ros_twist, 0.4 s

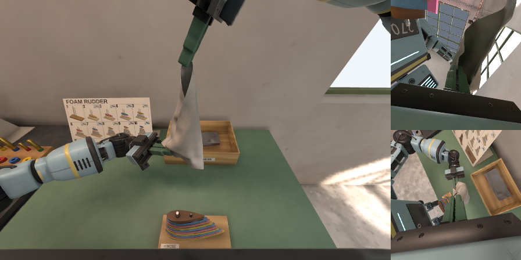R 435 17 518, 1 46 -89, 96 -26 -12, 2. L 408 79 268, -31 -92 24, 94 -33 -3, 3. Base. Head 0 43. Camera 159 0 587, 73 0 -68, 0 -100 0

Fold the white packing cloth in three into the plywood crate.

right_twist: {linear: {x: 0.006, y: -0.033, z: -0.034}, angular: {x: -0.11, y: 0.29, z: -0.60}}
right_gripper: {position: 0.005}
left_twist: {linear: {x: 0.011, y: 0.031, z: 0.014}, angular: {x: 0.43, y: -0.07, z: 0.05}}
left_gripper: {position: 0.005}
cmd_vel: {linear: {x: 0.000, y: 0.000}, angular: {z: 0.000}}
head: {pan: 0.00, tilt: 0.00}
